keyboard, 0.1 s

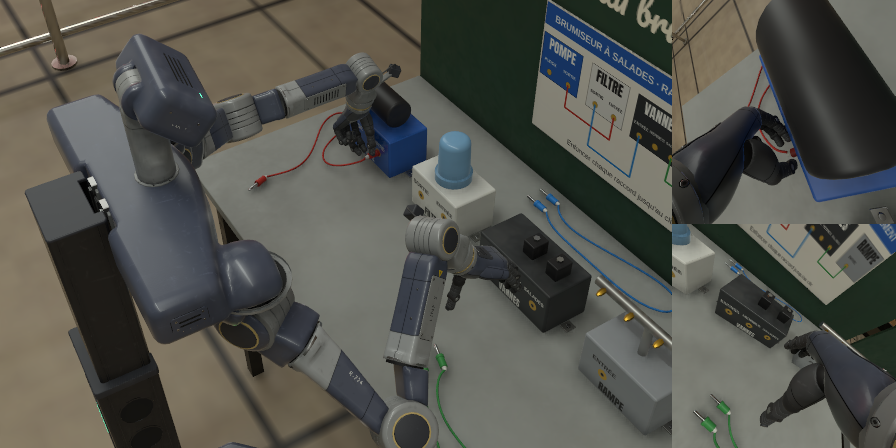R 196 1192 1064, 0 100 0, 88 0 48, 96, tips 15 -12 123, 21 106 124, 4 106 125, -13 107 122, -28 104 102. L 4 1326 1651, 26 91 -31, 59 -41 -70, 27, tips 15 -26 124, 24 -68 125, 7 -68 125, -10 -41 64, -21 -39 59. Base. Camera 1393, -4 69 72, 100 5 0

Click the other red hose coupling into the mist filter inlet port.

L> a13 r5 i1 e6 x2 index 0 1 0 middle 0 1 0 ring 0 0 1
